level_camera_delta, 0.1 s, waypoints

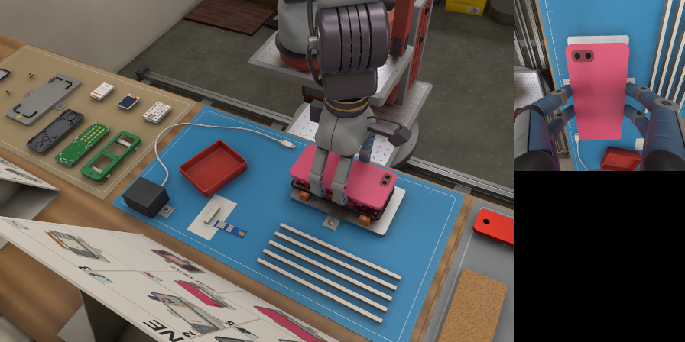R 75 545 445, 0 100 0, -52 0 -85, 70, tips 18 -44 146, 18 42 146, -18 42 146, -18 -44 146. Camera 1404, -9 76 65, 99 12 0

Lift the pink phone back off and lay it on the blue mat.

R476500414500501499485t500512499i500478496m500478496r500524496
